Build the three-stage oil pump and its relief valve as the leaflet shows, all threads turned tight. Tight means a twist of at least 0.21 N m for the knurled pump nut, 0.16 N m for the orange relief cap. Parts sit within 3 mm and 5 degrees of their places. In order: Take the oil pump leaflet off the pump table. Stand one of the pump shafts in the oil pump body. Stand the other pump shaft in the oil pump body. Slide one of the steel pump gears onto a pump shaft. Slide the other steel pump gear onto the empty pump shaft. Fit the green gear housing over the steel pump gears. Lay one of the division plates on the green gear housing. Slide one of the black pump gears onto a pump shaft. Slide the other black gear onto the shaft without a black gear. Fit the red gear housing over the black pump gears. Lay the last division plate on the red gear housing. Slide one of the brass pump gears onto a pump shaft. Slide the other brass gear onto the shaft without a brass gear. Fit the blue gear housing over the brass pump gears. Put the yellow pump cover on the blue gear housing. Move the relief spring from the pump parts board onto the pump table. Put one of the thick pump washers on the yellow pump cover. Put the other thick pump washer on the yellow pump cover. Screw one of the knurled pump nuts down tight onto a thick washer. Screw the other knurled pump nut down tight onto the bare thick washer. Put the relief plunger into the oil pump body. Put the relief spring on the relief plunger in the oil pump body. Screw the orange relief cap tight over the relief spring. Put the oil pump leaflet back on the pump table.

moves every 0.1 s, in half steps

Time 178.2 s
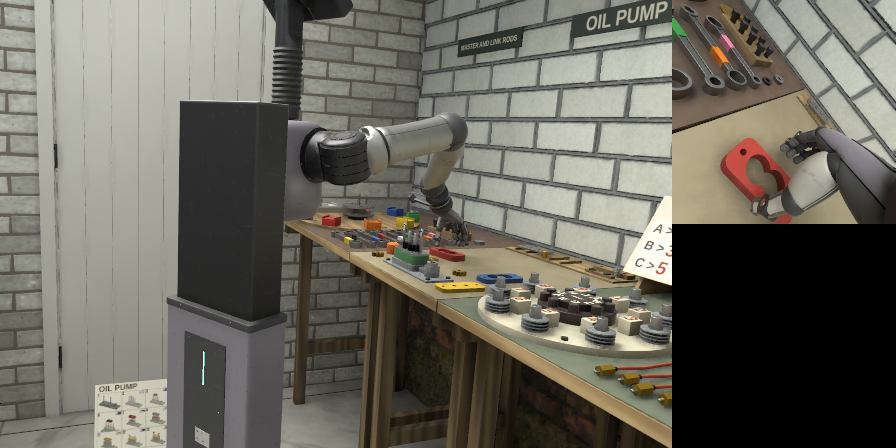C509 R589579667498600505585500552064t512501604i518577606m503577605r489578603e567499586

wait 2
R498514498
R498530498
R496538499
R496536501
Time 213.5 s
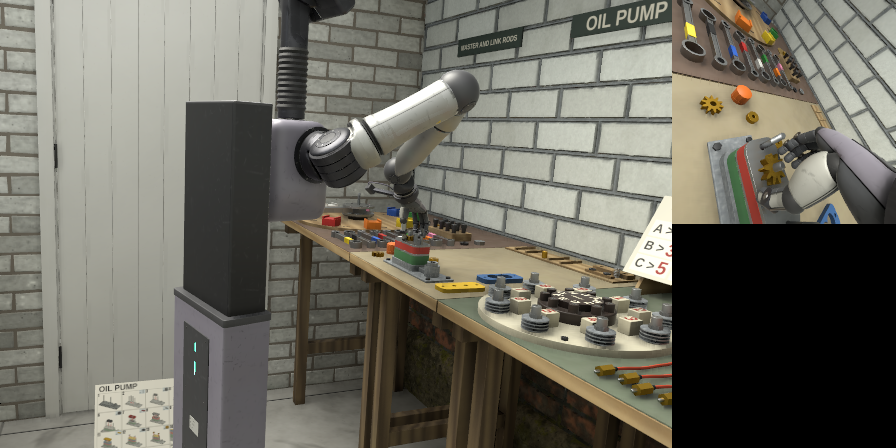C509 R556567628502600501564498577046t512510604i518569605m503569605r489569602e564478554

R496466503
R490440512
R482424525500504500500
R468440548500516500500
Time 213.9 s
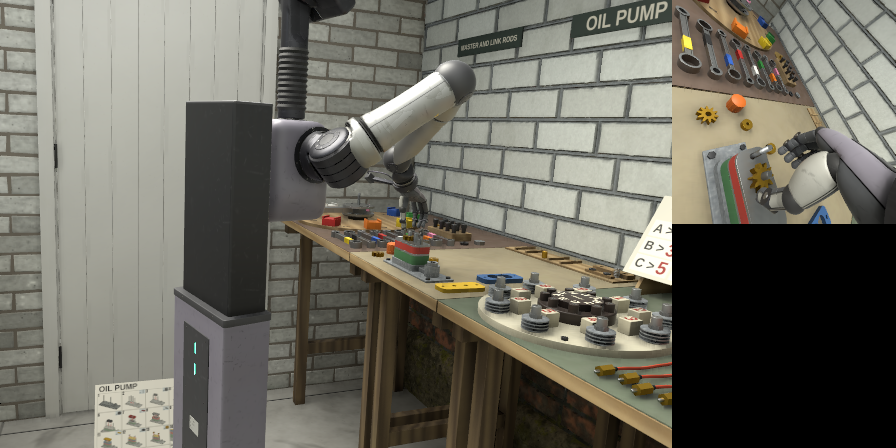C509 R555559630502600501565498576047t512510604i518569605m503569605r489569602e561474552

R457470568500530500500
R449504582500540500500
R446530589500546502500
R446546587500546502500
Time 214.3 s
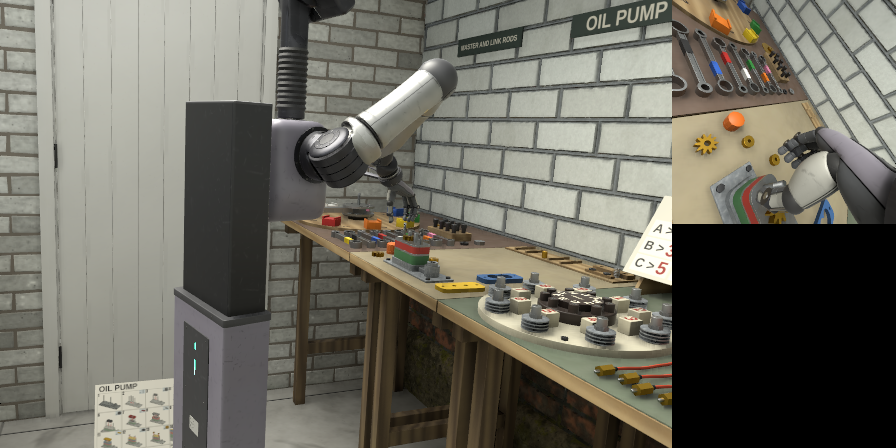C509 R548559642501600500579499562047t512510604i518569605m503569605r489569602e555472567

R447556580500548502500
R450566574500548502500
R455574567500546500500e453570612
R463578553500540500500
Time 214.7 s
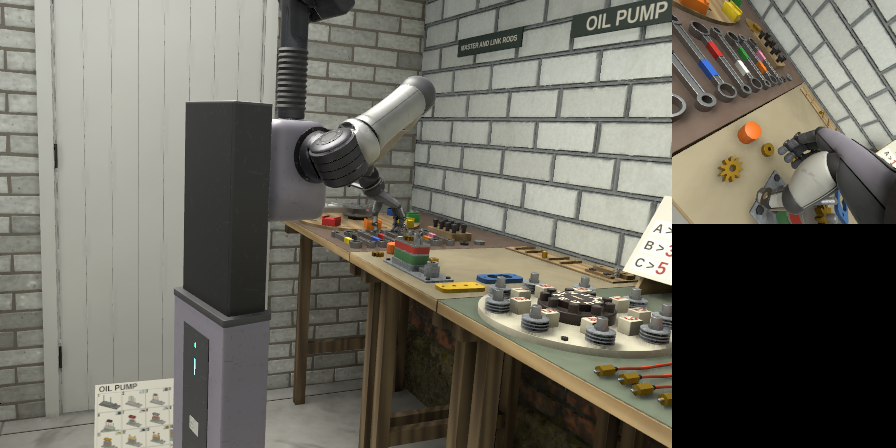C509 R540569653501600499592500540047t512510604i518569605m503569605r489569602e547479587

R470578540502534500500
R482564523502524500500
R490548512
R495528505
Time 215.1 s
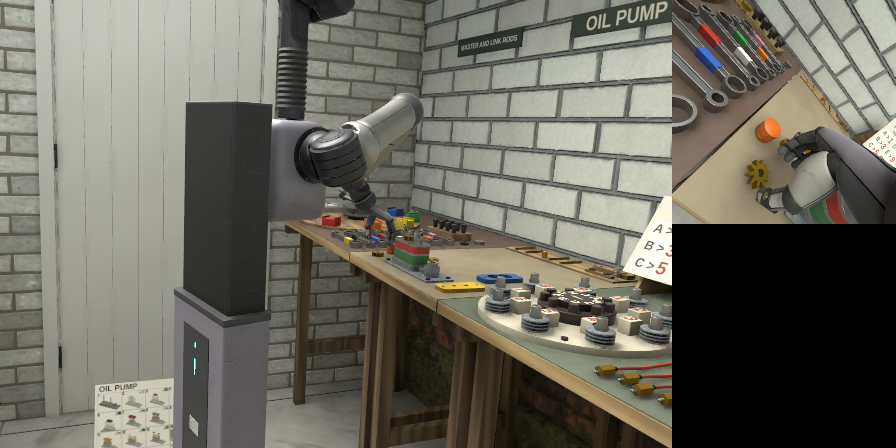C509 R538579657501600500596500528047t512510604i518569605m503569605r489569602e542488597

R498514500
hold
hold
hold
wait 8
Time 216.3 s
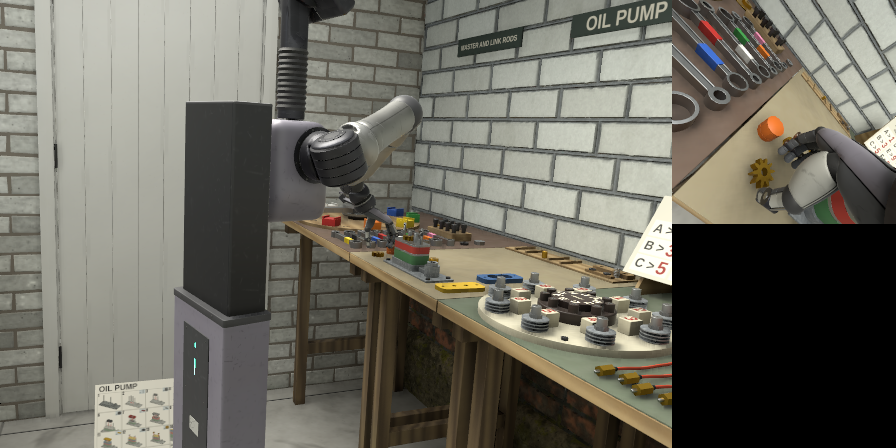C509 R537580657501600500596499528047t512510604i518569605m503569605r489569602e542490598

R500514498
R502526498
R502534498
R500532500
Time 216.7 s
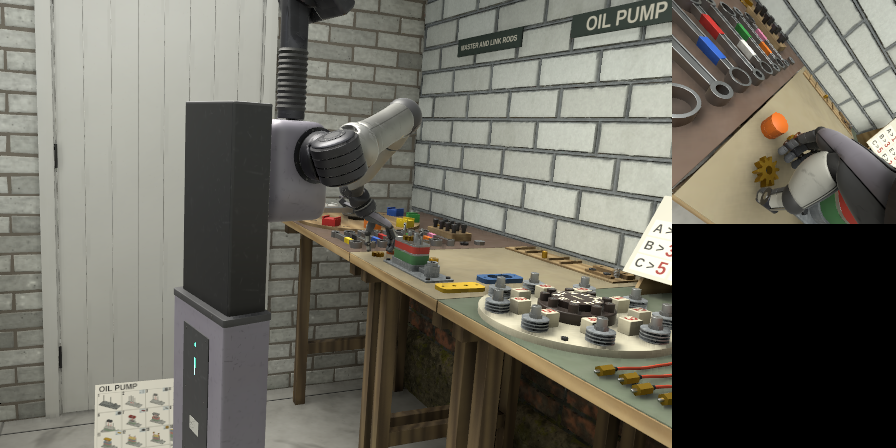C509 R538584657500600500596500528047t512510604i518569605m503569605r489569602e542491599

hold
hold
hold
hold
hold
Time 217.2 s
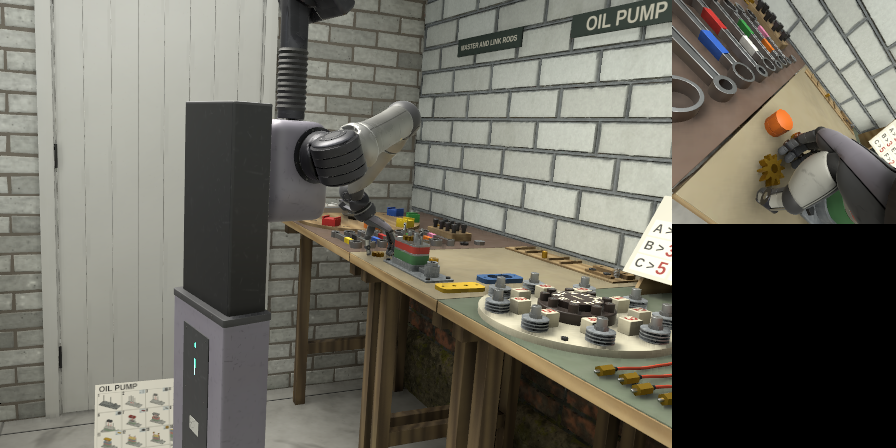C509 R538586657501600500596499528047t512510604i518569605m503569605r489569602e541493600

Re517512493
Re534532488
R500500498e548548482
Re549556479
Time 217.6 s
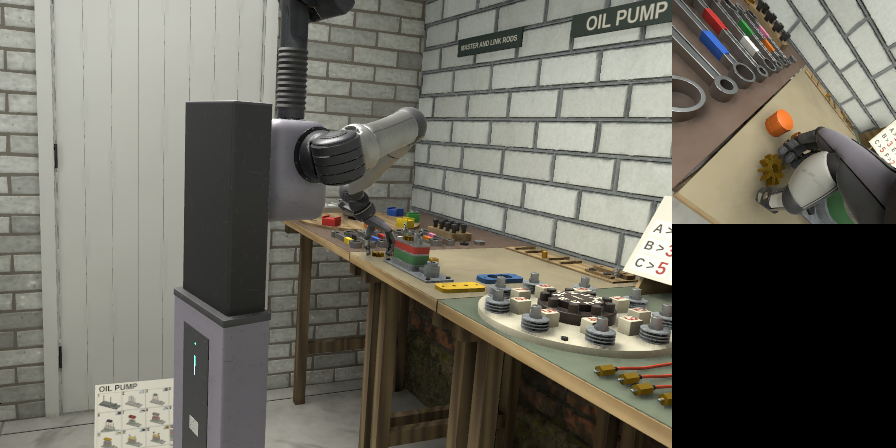C509 R538586657501600500596500528047t512510604i518569605m503569605r489569602e545496598

R502500498500500500500e541550481
Re526534487
hold
hold
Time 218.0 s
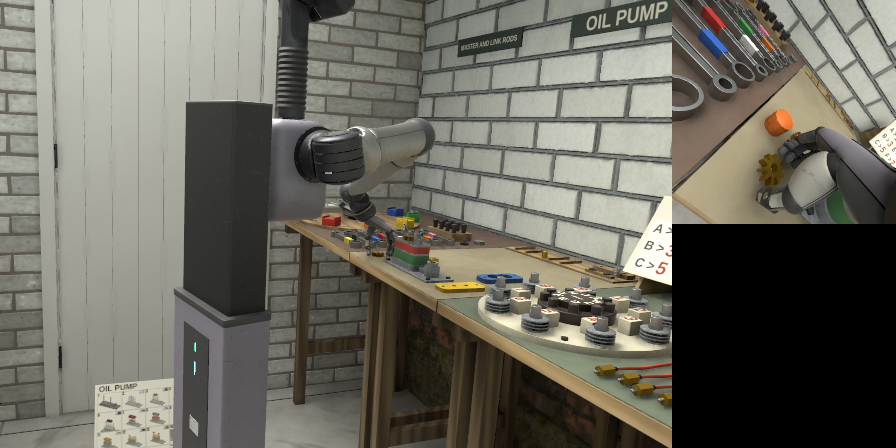C509 R538586657500600500596500528047t512510604i518569605m503569605r489569602e550503596

hold
hold
Rt500507500i500494500m500494500r500494500
Rt500513500i500488500m500488500r500488500
Ri500488500m500488500r500488500
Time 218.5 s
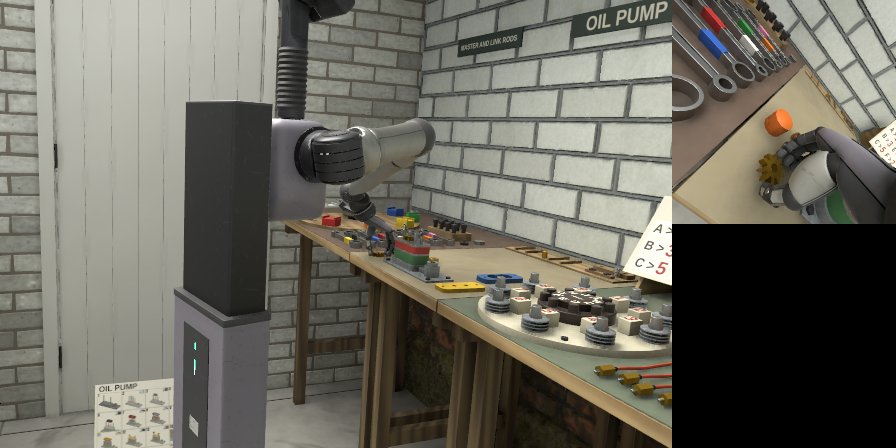C509 R538586657500600500596500528031t512518604i518561606m503561605r489561603e550503596

Rt500503500i500498500m500499500r500495500
Rt501506499i499498499m500501500r500498500
Rt501510497i499496498m500500499
R498494500t501509498
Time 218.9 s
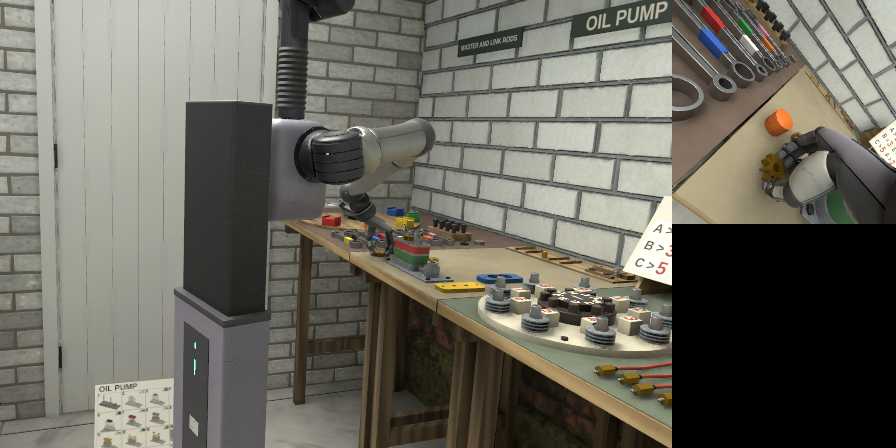C509 R538586657500600500596500528025t513522604i517560605m503560605r489557603e550503596

R498482500t501509498i500492499m500496499r500497500
R500460500i500491498
R501426496t500509498
R506398489500498500500t500511497i500491498e514440465
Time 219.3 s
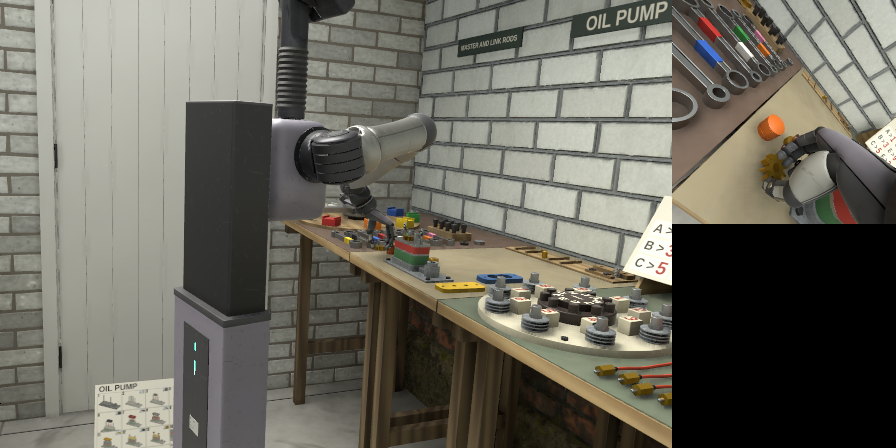C509 R538580657500600500596500528024t512522604i517559605m503558605r489554603e551500595

R512380474500494500500e525428445
R523376455500488500500t501512497m500497499e535424423
R535386433500480500500t502514496i500491498m500496499e545426399
R546404415500476500500t502515496i500490498e552436377
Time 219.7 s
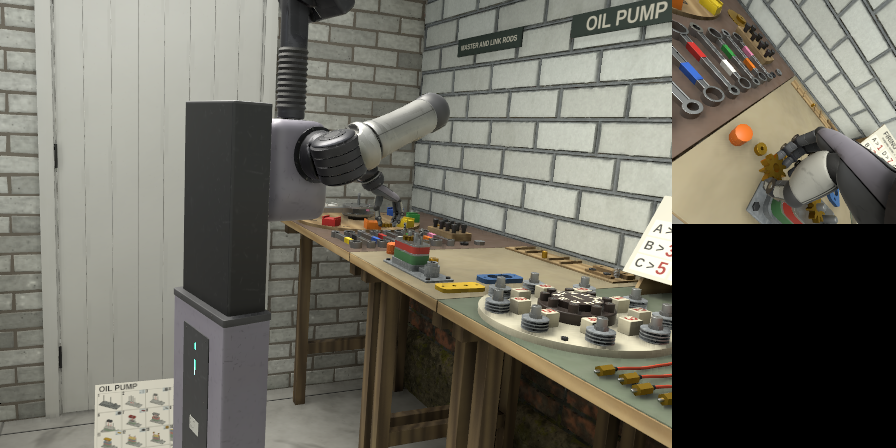C509 R542562650500600500594500534024t512522604i518559605m503558605r489554603e555488585

R555428397500474500500e554452358
R563450385500472500500e552468347
R566470379498472500500t502514496e548486335
R563490383498474500500e539502341
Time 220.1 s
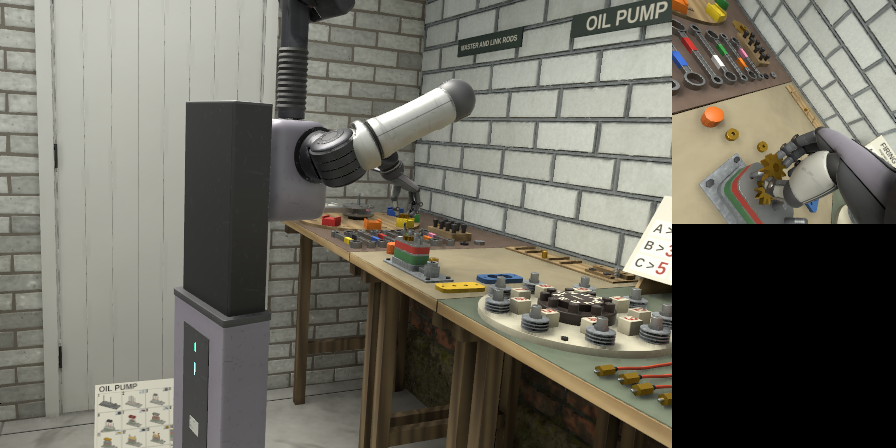C509 R552554633500600500588500548024t512523604i518559605m503559605r489554603e564482562

R552514402498478500500e529518367
R538530426500482500500
R523536455
R510532478
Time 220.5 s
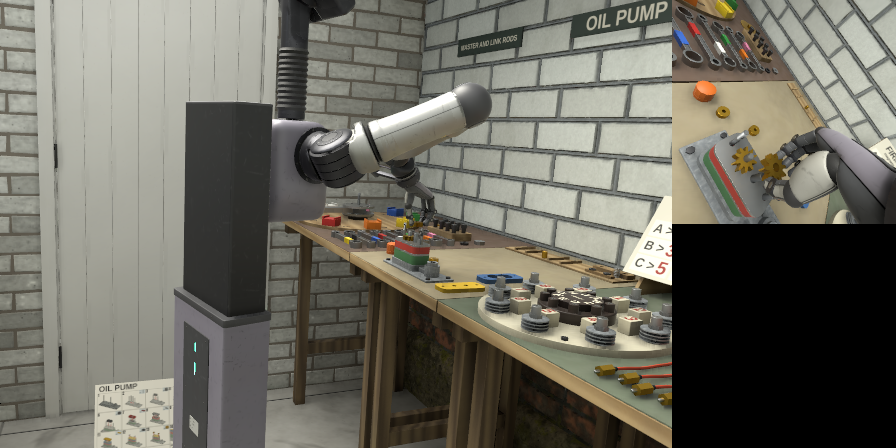C509 R559558621500600500583500555024t512523604i518559605m503559605r489554603e568485545

R503522491
hold
hold
hold
hold
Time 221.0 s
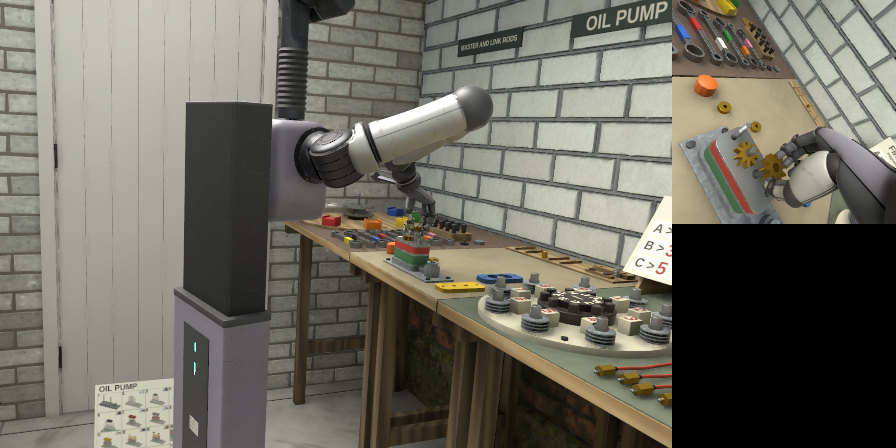C509 R559560621500600500583500556024t512523604i518559605m503559605r489554603e569487544

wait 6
R496498503
hold
hold
hold
R496506501502504498500
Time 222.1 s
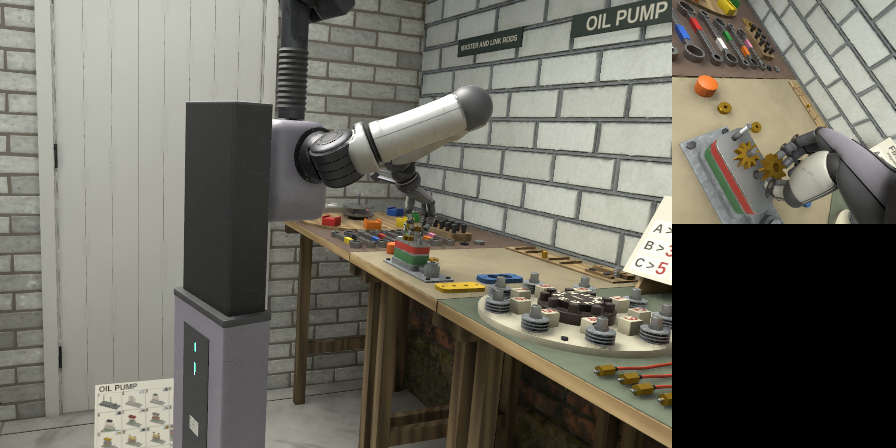C509 R559560621500600500583500556024t512523604i518559605m503559605r489554603e569486544

R494512501506508497500
R494520501
R496522501504506499500
R498524500
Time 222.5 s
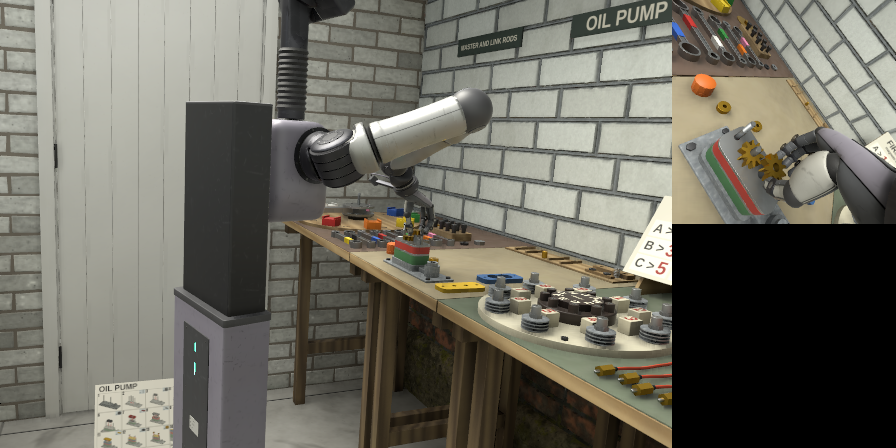C509 R558563621501600503585498553024t512523604i518559605m503559605r489554603e569488546

R498524500500502500500
R498526500i499490497m501495498
R498524500
R498518500
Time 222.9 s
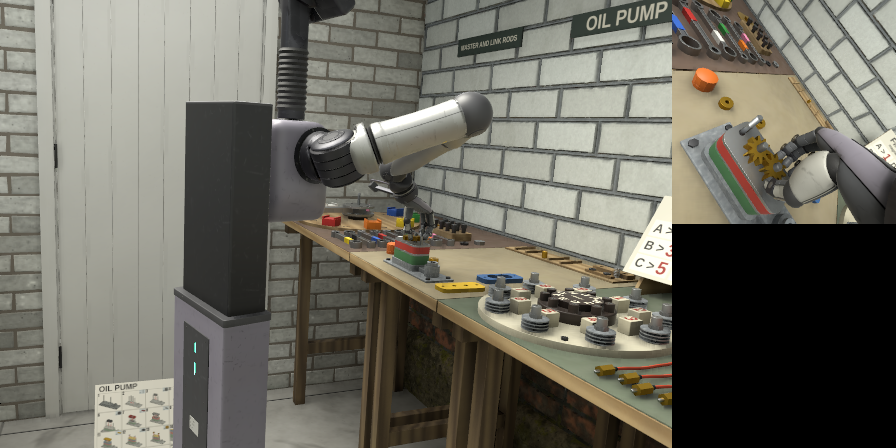C509 R558567621501600502585498552023t512523604i518558605m504558604r489554603e570489547

hold
hold
hold
hold
Rt502511497i500492498m500497499
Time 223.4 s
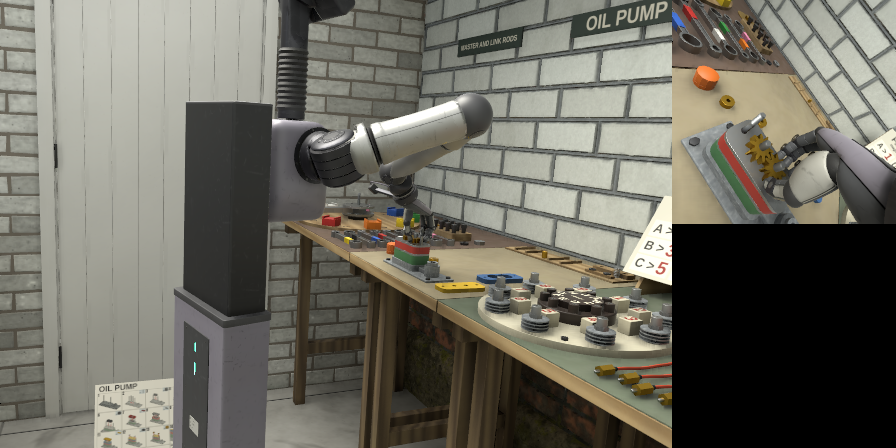C509 R558568621501600503585498552023t513523604i518559605m504558604r489554603e570490548

Rt501504500i500497500m500499500
R498498500t500499500i500501500m500501500r500501500
Rt500498500i500502500m500502500r500503500
Rt500497500i500503500m500503500r500504500
Rt500496500i500504500m500504500r500505500
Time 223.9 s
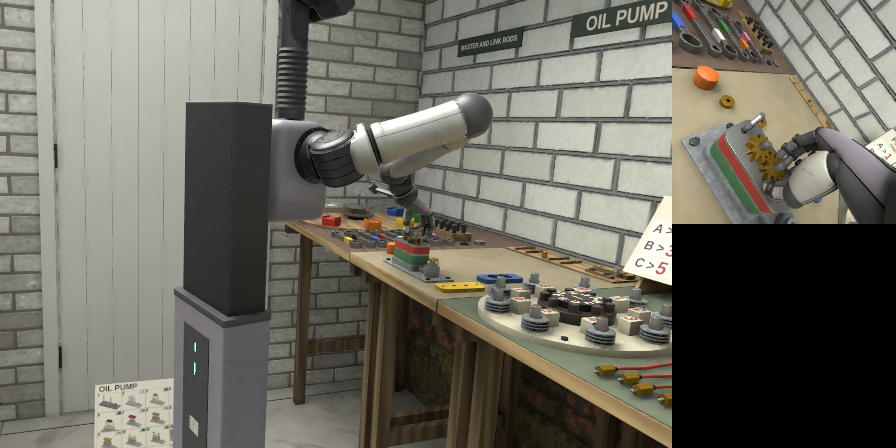C509 R558568621501600502585498552028t513520604i518561605m504560605r489557603e570490548

Rt500486500i500513500m500512500r500515500
Rt500482500i500515500m500515500r500520500
Rt500486500
Rr500508499
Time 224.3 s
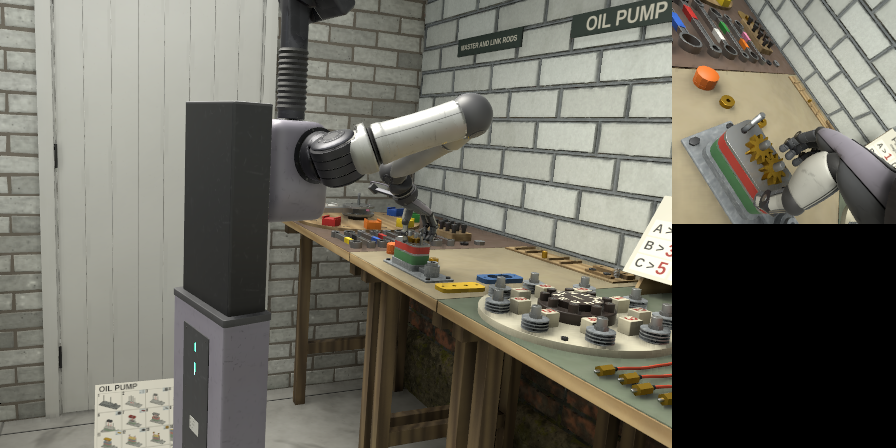C509 R558568621501600502585498552059t512504604i518576605m504575605r489576603e570490548

hold
hold
R498496500
R498480500
R500460500
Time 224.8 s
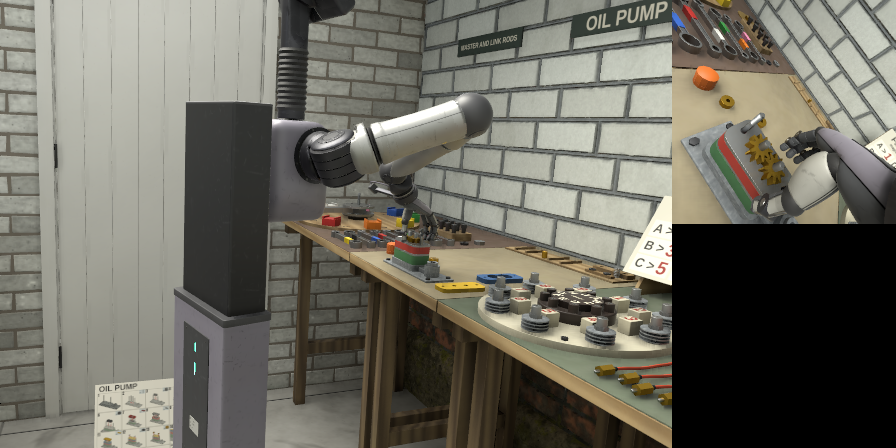C509 R558567621501600502585498552063t512502604i518577605m504577605r489578602e570490547

R510440496
R519426495500502500500e488474457
R530432489500516500500e491480461
R538448487502530500500
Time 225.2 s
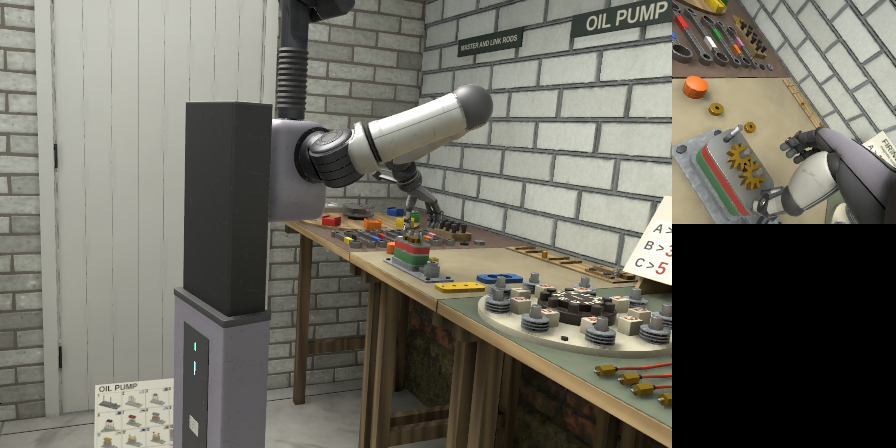C509 R561558620501600502586498550063t512501604i518577605m504577605r489578602e569486542

R546468484502542500500
R550484483502548500500
R552496483502550500500
R554504482502552500500
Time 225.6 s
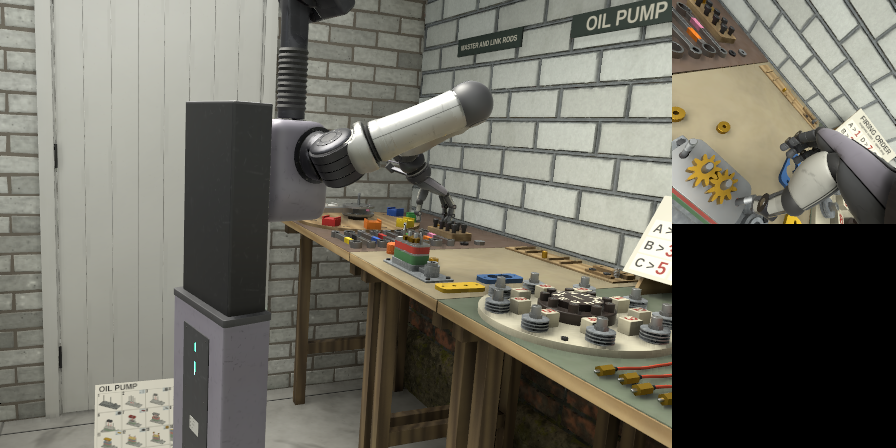C509 R569554617502600503596497529063t512501604i518577605m504577605r489578602e568485541

R554512482502552500500
R552516483502552498500
R552520483502550498500
R552522483502550498500e509518517
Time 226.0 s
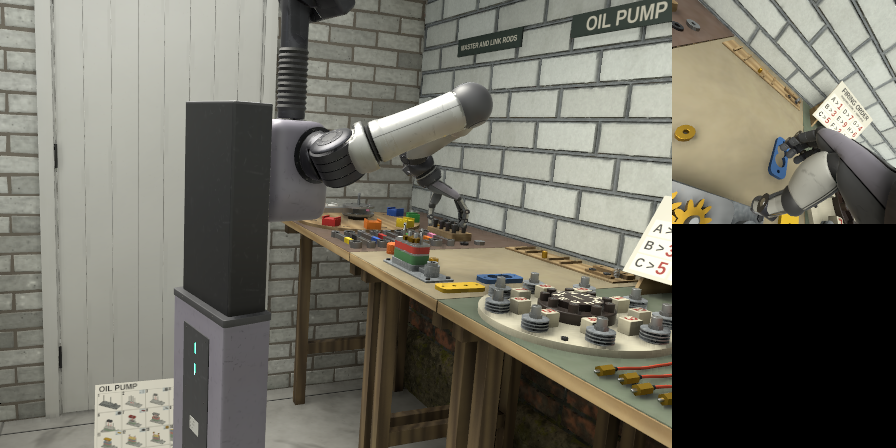C509 R577556615503600504600497502063t512501604i518577605m504577605r489578602e568485543

R551522481502550500500
R549522481502552500500
R549522481502552500500
R550522483502552500500
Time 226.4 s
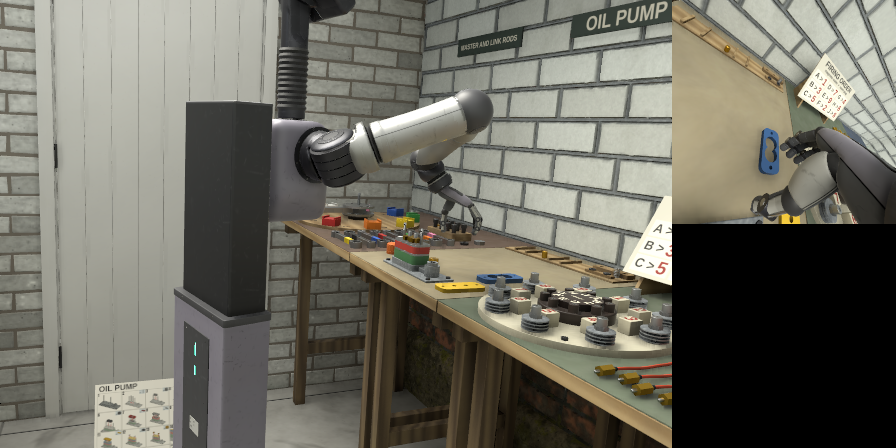C509 R585560612504600504597497475063t512501604i518577605m504577605r489578602e570488546

R552522483502552500500
R552522483504552497500
R550524483504550497500e507526519
R550522483502550498500e507528519
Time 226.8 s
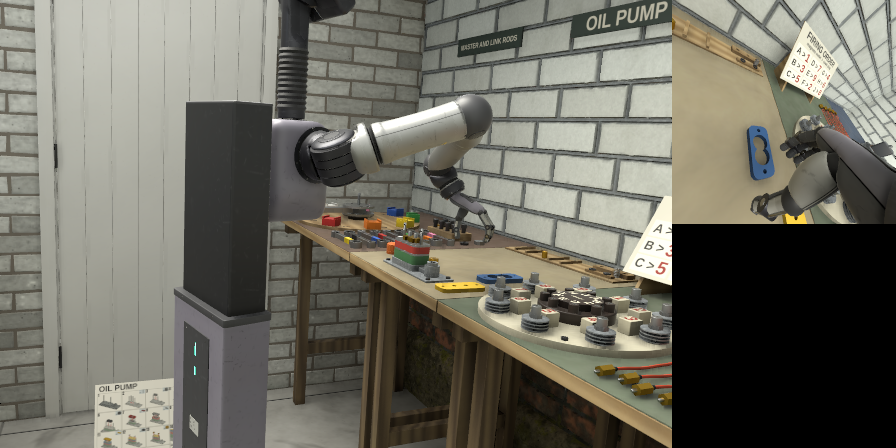C509 R594563609505600504586498449063t512502604i518577605m504577605r489578602e571491549

R550524483502550500500
R550524483502552500500
R548528483502552500500
R546530484502552500500
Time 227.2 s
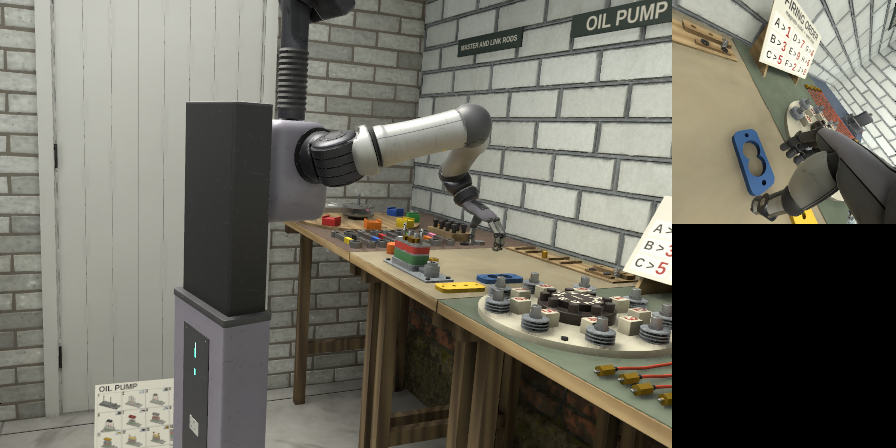C509 R602568606506600504569498428063t512501604i518577605m504577605r489578602e572495553

R544532484502550500500
R540536485504550499500
R536540488504550497500e506546532
R530544489502546498500
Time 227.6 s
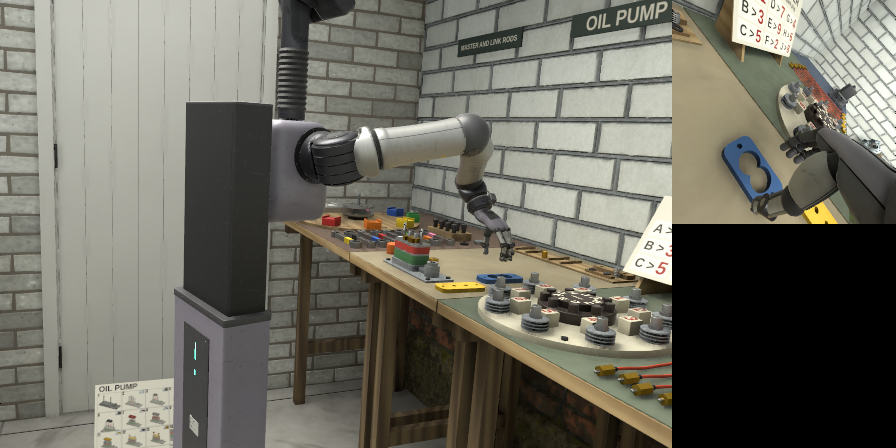C509 R609573604507600504547500412063t512501604i518577605m504577605r489578602e572501558

R521542492502534498500
R513536496
R506524497
R500514498500504500500
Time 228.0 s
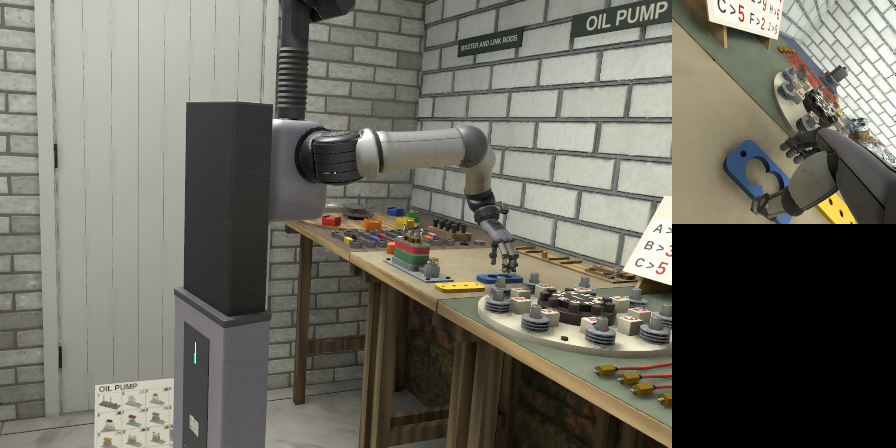C509 R612579603509600503534500406063t512501604i518577605m504577605r489578602e572506561

hold
R498500500
hold
hold
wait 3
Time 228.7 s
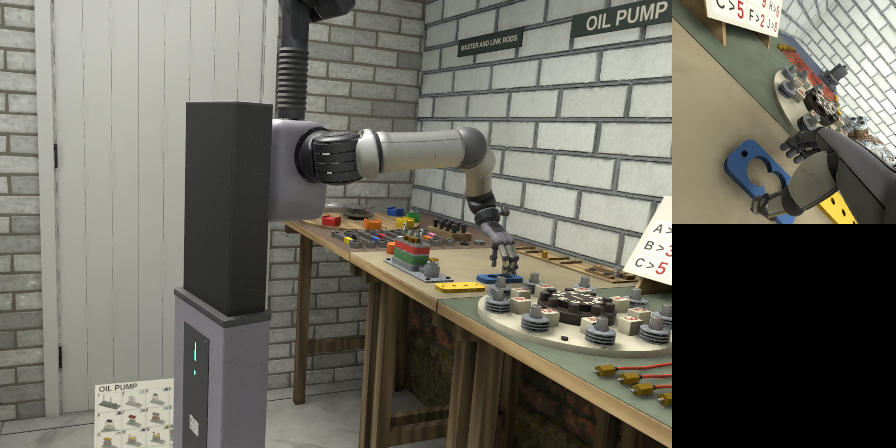C509 R612580603508600503533500406063t512502604i518577605m504577605r489578602e572507561

R496512501
R494526501500498500500
R494534501
R494532501
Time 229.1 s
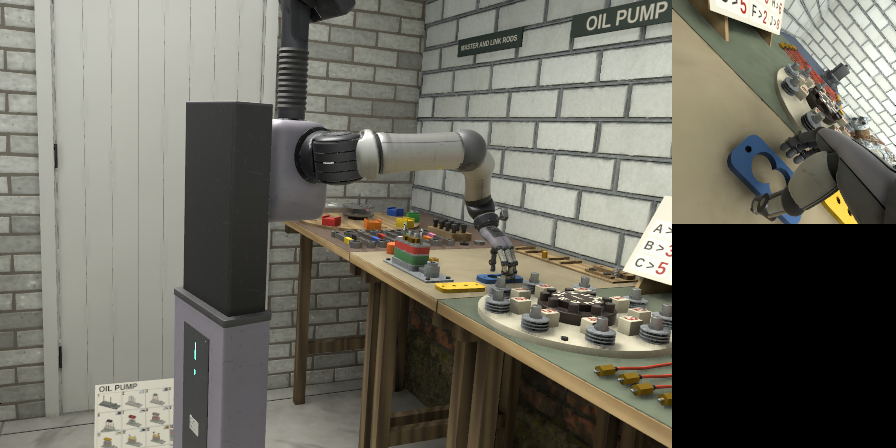C509 R612584603508600503534500406063t512501604i518577605m504577605r489578602e572508562

R496520501
hold
R498504500
hold
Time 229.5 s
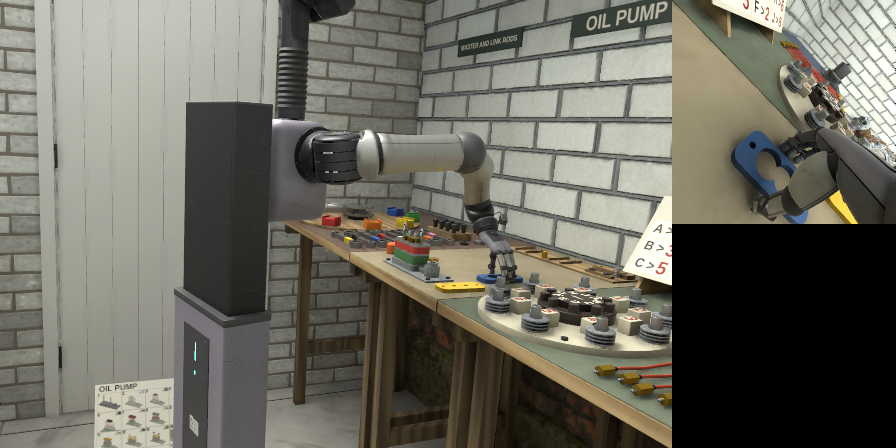C509 R612586603508600503534500406063t512501604i518577605m504577605r489578602e572509562

hold
hold
Rt500505500i500496500m500495500r500495500
Rt500513500i500488500m500488500r500488500
Rt500508500i500492500m500492500r500492500
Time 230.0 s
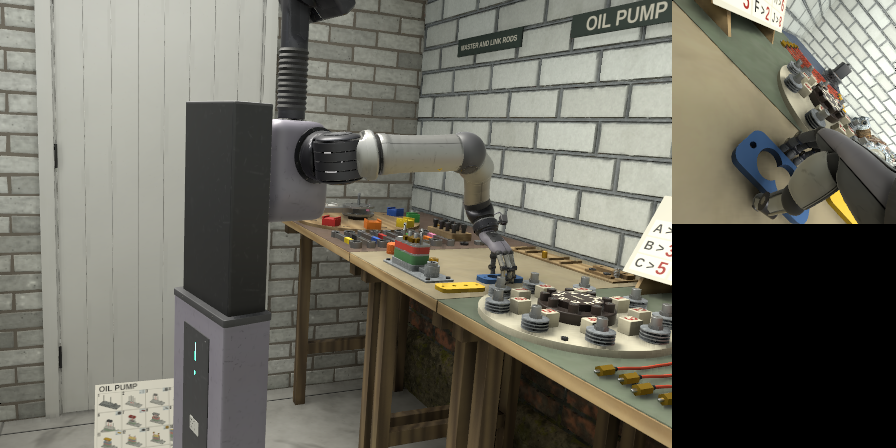C509 R612586603508600503534500406053t512506604i518572605m504572605r489573602e572509563

Rt500508500i499497500m500499500r500494500
Rt501516499i499494500m500498500r500498500
Rt502526496i499489499m500495499r500497500
R498494500t501525495i500487499m500493499
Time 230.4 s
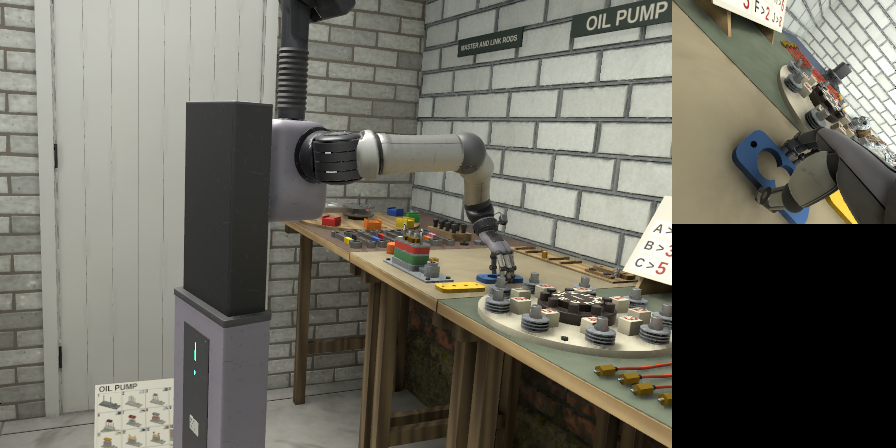C509 R612586603508600503534500406047t513510605i517570606m504570605r489569602e572509563

R496480501t501526494i500484498m500490498r501496500
R494460501
R485442505500494500500e501470484
R475430508500486500500
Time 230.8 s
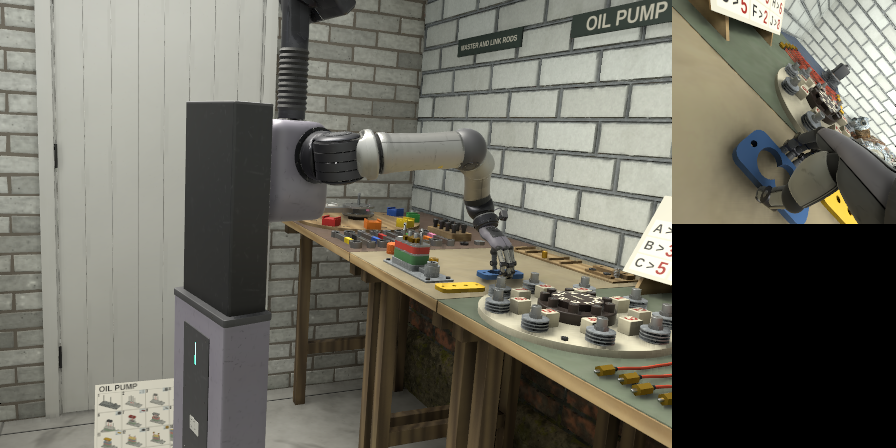C509 R611582603508600503534500406047t513511605i518570606m503570605r490569602e572507561

R466430514500472500500
R458434517500460500500
R451442519500452500500
R445450522500450500500
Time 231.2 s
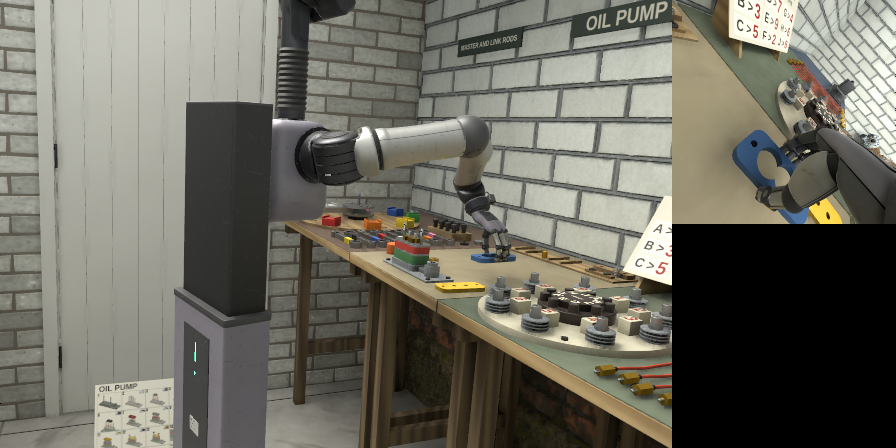C509 R606572605507600505550500414047t513511605i518570606m503570605r490569602e572499557

R441456523500448500500t499526495e495464472
R439460525500448500500e496472474
R437464525500448500500
R437468525500448500500
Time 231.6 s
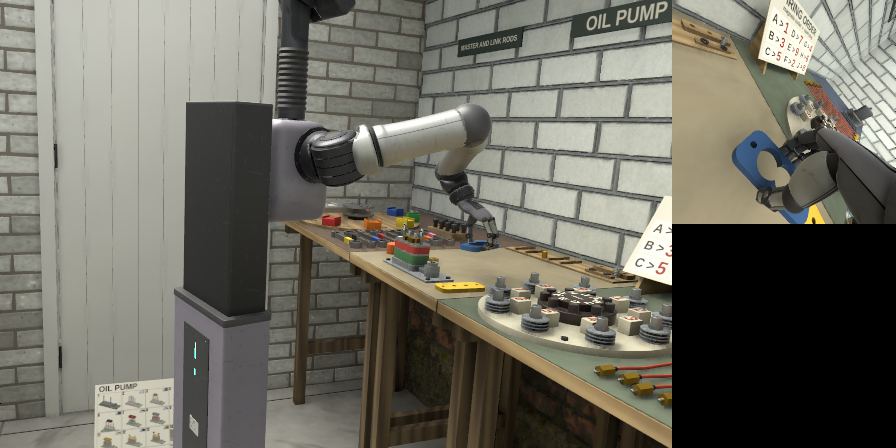C509 R597566609506600507572500431047t512510605i518569606m503569605r490569602e571494553

R435470526500446500500
R435472526500446500500
R436472527500448500500
R436472527500448500500e494480487
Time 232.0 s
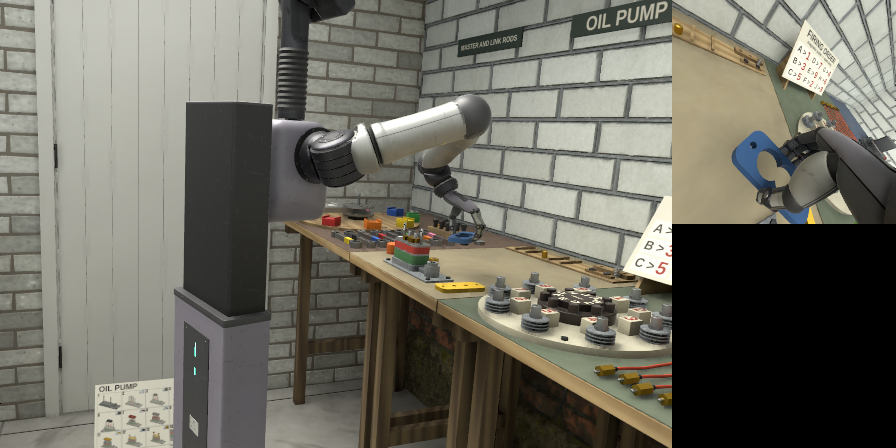C509 R587562613504600508589500454047t512510605i518569606m503569605r490569602e570490551

R434470528500448500500e494484489
R433472526500448500500
R435472526500448500500
R436472527500446500500t502527494i500486498m500492499r500496499
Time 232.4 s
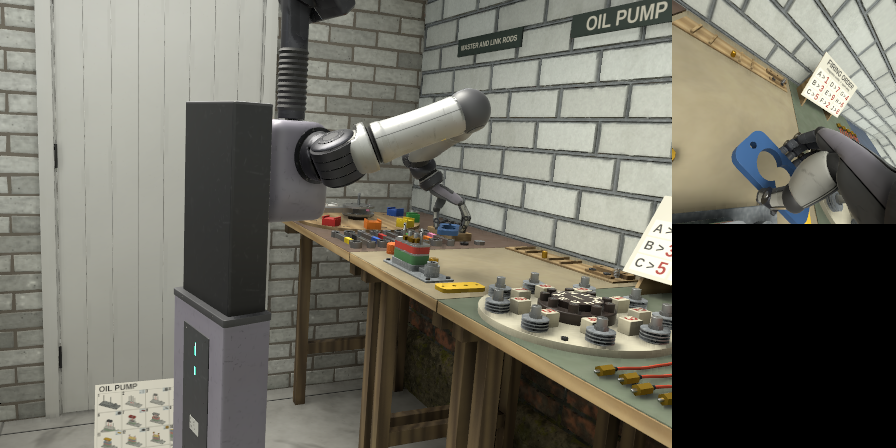C509 R578558617502600509598500480047t512510605i518569606m503569605r490569602e569487549

R436472527500446500500
R436472527500446500500
R434474528500448500500e495488495
R434478528500448500500e497492496
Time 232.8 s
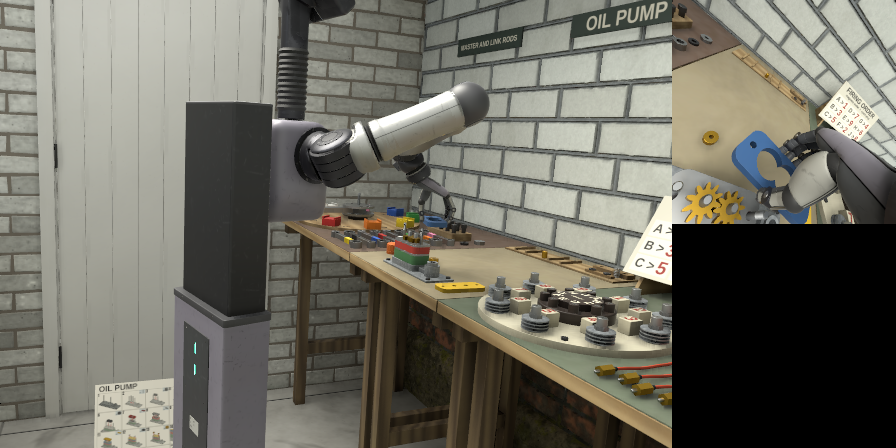C509 R569554620500600509600500505047t512510605i518569606m503569605r489569602e568484548

R434486528500448500500
R436496527500450500500
R451508521500462500500
R466518512
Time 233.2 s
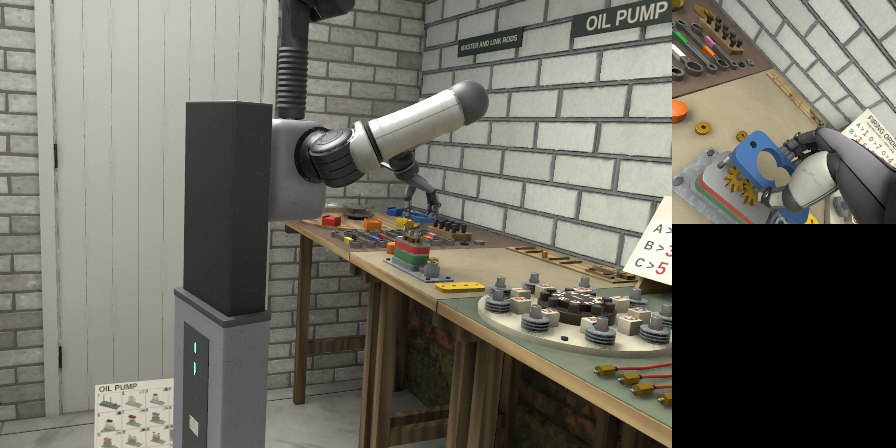C509 R558553625497600508594500534047t512510605i518569605m503569605r489569602e568484548

R483516507
hold
hold
hold
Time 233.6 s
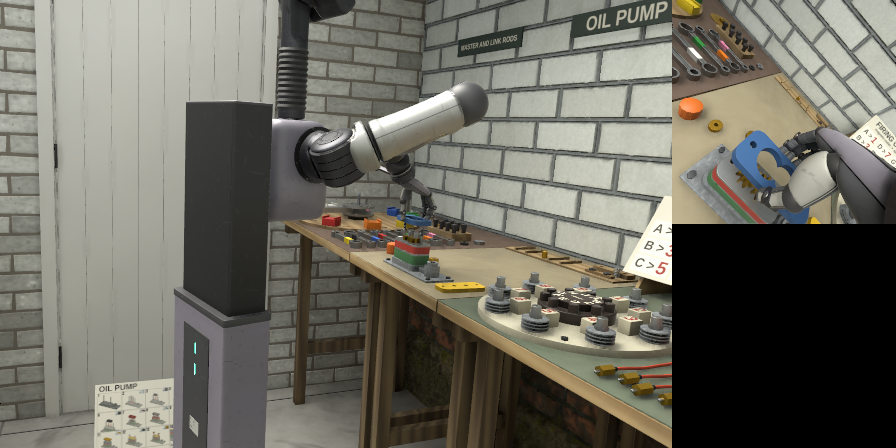C509 R556555626497600508592500538047t512510605i518569605m503569605r489569602e568484549

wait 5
R498506500500498500500
R498514500
R498522500500496500500
R498526500
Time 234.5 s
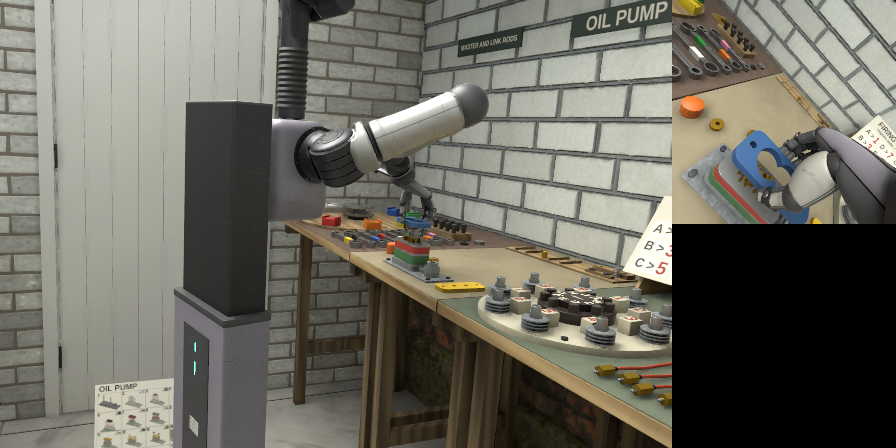C509 R556557626496600508592500539047t512510605i518569605m503569605r489569602e568485550

R498534500
R498542500
R498542500
R498536500e508524511
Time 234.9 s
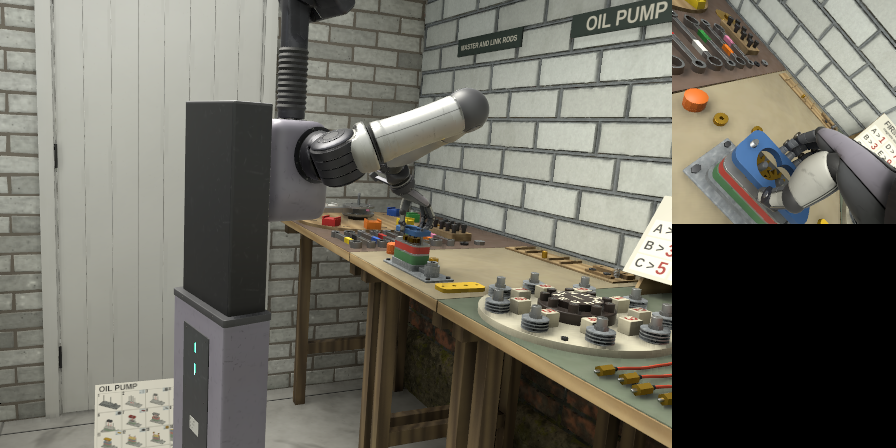C509 R557562626496600508592500540047t513510605i518569605m503569605r489569602e569488552

R498528500
R498524500
R498516500
hold
